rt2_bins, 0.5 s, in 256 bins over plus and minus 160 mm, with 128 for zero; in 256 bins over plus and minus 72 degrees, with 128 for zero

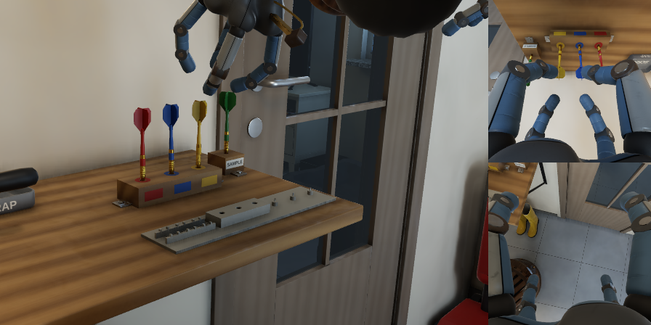R 591 -310 250, 56 31 -77, -5 -91 -41, 195, tips 0 -110 179, 109 0 179, 0 109 179, -109 0 179. L 687 181 214, 47 17 -86, -82 45 -36, 60, tips 0 40 179, 40 0 178, 0 -40 179, -40 0 179. Base. Camera -262 566 363, 87 -41 -28, -41 -91 4

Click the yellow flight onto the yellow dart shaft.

0 128 128 128 128 128 128 0 128 128 128 128 128 128 128 128 128 128 128 128 93 130 141 138 98 127 177 128 128 128 128 128 128 128 128 128 128 128 128 128 128 128
